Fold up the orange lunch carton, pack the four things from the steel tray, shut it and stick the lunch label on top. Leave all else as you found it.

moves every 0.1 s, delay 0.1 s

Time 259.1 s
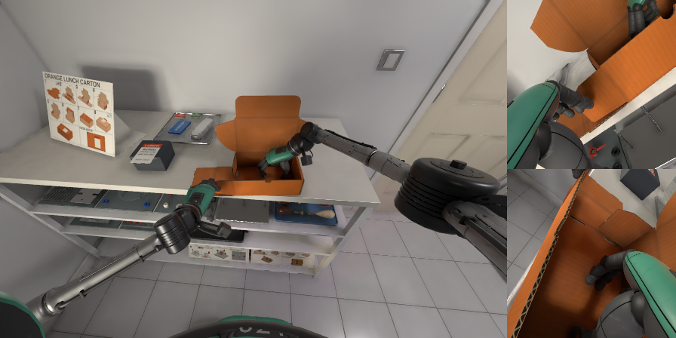C545 R519629367500600500401500516054t515513624i524582625m506582625r490541561l479540556e573559293 L467625336505591540488540409086t515502625i521402627m504401625r488400622l472400605e394588240 E503543

Ri500502500r500500502l500500502 L513498525495500501500i500502500m500503500
Rm500501500 L518498520496500501500t500509499i501494498m500499500
L522498516496500500500i501490496
Rr500500501l500500501 L525497510495500500500i501489496e520507521
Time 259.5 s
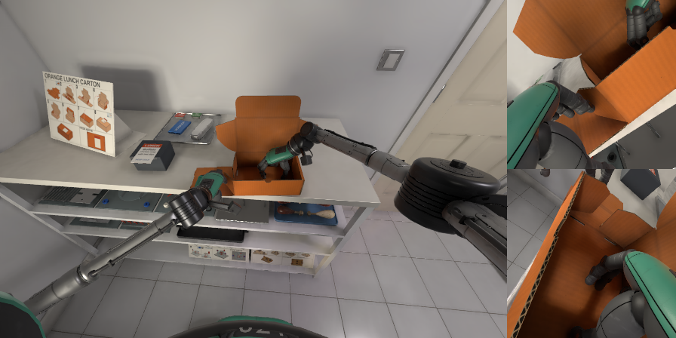C545 R519629367500600500401500516054t515513624i524582625m506583625r490541564l479539558e573559293 L474624345504594533489533406084t515502625i520405627m504401625r488400622l472400605e403593252 E503543

L527497505495501501500i501491496
L526498500496501501500i501494497
L524498495496500501500
L521498490496500501500i501500499
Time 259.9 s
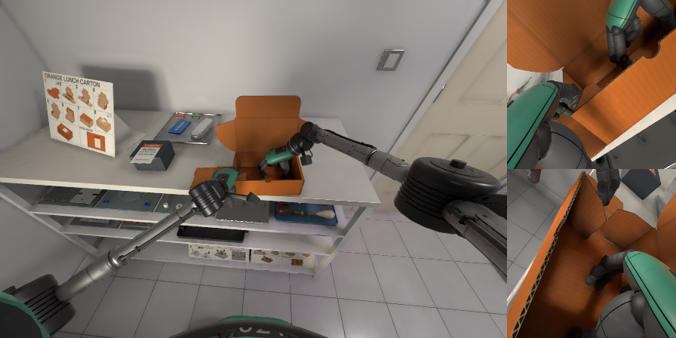C545 R519629367500600500401500516054t516513624i524582625m506583625r490541564l479539558e573559293 L484623345503596527488527404092t515506625i521397623m504401625r488400622l472400605e412596258 E503543

L518498487496500501500
L512499489497500500500i501504501
hold
L495502506501501500500i501504502
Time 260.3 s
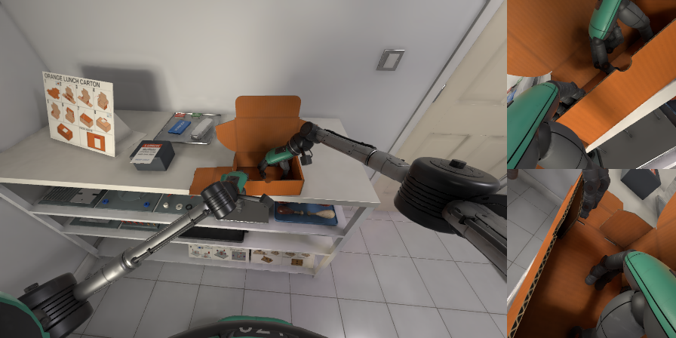C545 R519629367500600500401500516054t516513624i524582625m506583625r490541564l479539558e573559293 L489622340503597523489523403092t515506625i521398623m504401625r488400622l472400605e415597259 E503543

L483503516503500500500
L473504518505500500500i500504502
L467504512506500499500
L461504502505500499500i500502502e466485482
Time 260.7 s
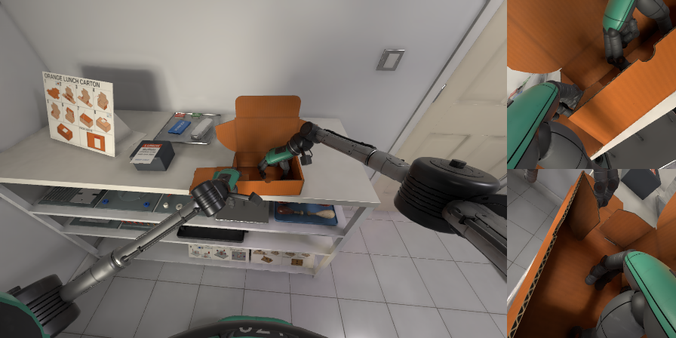C545 R519629367500600500401500516054t516513624i524582625m506583625r490541564l479539558e573559293 L481623346503596528488528405090t515506625i522402625m504401625r488400622l472400605e411595257 E503543

L455503494504500499500i499499501e460479477
L456506487507499499500i499498500e463480468
L464512481513498498500e473486458
L473516478517497498500
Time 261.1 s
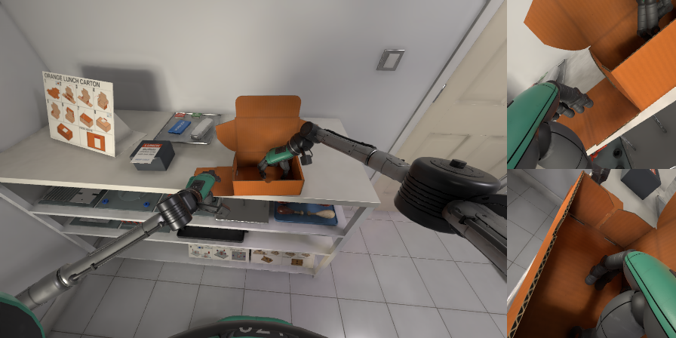C545 R519629367500600500401500516054t516513624i524582625m506583625r490541564l479539558e573559293 L463624342505592538489538408090t515506625i521401626m504401625r488400622l472400605e396588247 E503543

L480516477518497498500
L483517479518497498500
L483519481519497499500e514510452
L484523485518497499500e518511464
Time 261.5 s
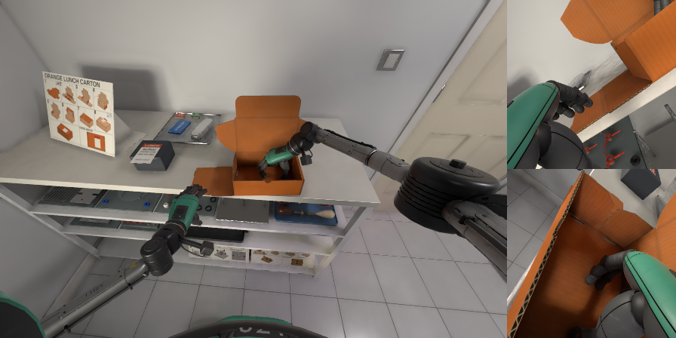C545 R519629367500600500401500516054t515513624i524582625m506583625r490541564l479539558e573559293 L453631332505577564494564423090t515506625i521401626m504401625r488400622l472400605e395588221 E503543

L487528491518497499500e515510484
R502509498 L490532500518497499500e514513504
R502509495 L493534507519498499500
R502509493 L496531518516499499500
